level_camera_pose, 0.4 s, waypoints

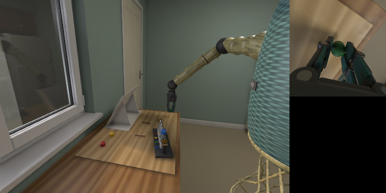R 245 486 1227, 0 100 0, 100 0 -1, 30. Base. Camera 563, 0 28 96, 100 -1 0
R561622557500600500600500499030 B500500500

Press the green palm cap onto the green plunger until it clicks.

R551607523500600500600500499000
